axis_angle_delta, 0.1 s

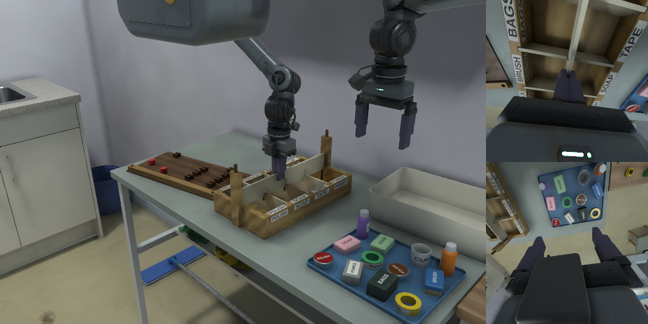R 260 -293 337, 0 0 -100, 0 -100 0, 94. L 322 67 105, 0 0 -100, -1 -100 0, 5. Base. Camera -539 -743 666, 61 69 -40, 74 -67 -3

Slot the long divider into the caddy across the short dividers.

right position: 0.0 0.0 0.0
left position: 0.0 0.1 -2.4; rotation: -0.13 0.94 0.31 0.3; gripper: 0.0
base: 0.0 0.0 0.0
